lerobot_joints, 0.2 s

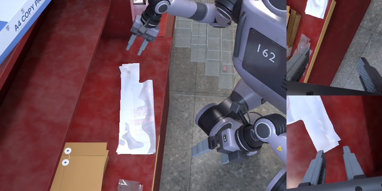R joints -35 29 57 135 49 -92 122, 254 -519 92, 45 -19 -87, 59 -67 46, 36. L joints 74 31 -86 129 50 -70 156, 368 4 128, 37 -46 -80, -70 42 -57, 94. Torso joints 16. Camera 757 307 968, -34 -54 -77, -80 60 -7
{"right_j1.pos": -34.6, "right_j2.pos": 29.1, "right_j3.pos": 56.6, "right_j4.pos": 134.6, "right_j5.pos": 49.1, "right_j6.pos": -92.3, "right_j7.pos": 122.1, "right_grip.pos": 38, "left_j1.pos": 73.6, "left_j2.pos": 31.2, "left_j3.pos": -85.7, "left_j4.pos": 129.1, "left_j5.pos": 49.5, "left_j6.pos": -70.1, "left_j7.pos": 155.6, "left_grip.pos": 100, "t1.pos": 16.4}

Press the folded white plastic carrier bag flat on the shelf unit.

{"right_j1.pos": -34.3, "right_j2.pos": 30.1, "right_j3.pos": 55.6, "right_j4.pos": 132.7, "right_j5.pos": 49.1, "right_j6.pos": -90.5, "right_j7.pos": 122.3, "right_grip.pos": 38, "left_j1.pos": 73.7, "left_j2.pos": 31.2, "left_j3.pos": -85.7, "left_j4.pos": 129.1, "left_j5.pos": 49.6, "left_j6.pos": -70.1, "left_j7.pos": 155.6, "left_grip.pos": 100, "t1.pos": 16.1}
